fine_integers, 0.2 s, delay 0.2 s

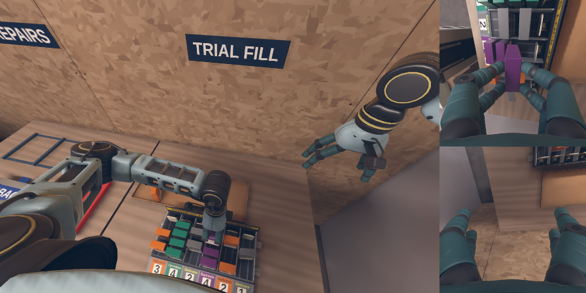R 441 -181 443, 0 0 -100, 0 100 0, 112, tips 19 -66 131, 19 66 131, -19 66 131, -19 -66 131. L 265 83 203, -17 -1 -98, 98 9 -17, 17, tips 19 17 131, 19 -17 131, -19 -17 130, -19 16 131. Base. Head 17 49. Camera 129 23 785, 63 20 -75, 30 -95 0
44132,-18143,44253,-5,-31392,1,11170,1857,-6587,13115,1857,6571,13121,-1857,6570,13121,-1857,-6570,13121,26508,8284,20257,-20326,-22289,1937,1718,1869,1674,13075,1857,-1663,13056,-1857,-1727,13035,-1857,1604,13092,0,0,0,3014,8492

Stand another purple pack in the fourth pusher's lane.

44123,-18115,44260,-4,-31391,-3,11170,1857,-6583,13116,1857,6567,13123,-1857,6567,13122,-1857,-6567,13123,26563,8114,15044,-20414,-22189,1931,266,1868,1043,12883,1857,-727,12717,-1857,-752,12662,-1857,595,12734,11,-1,0,3010,8492
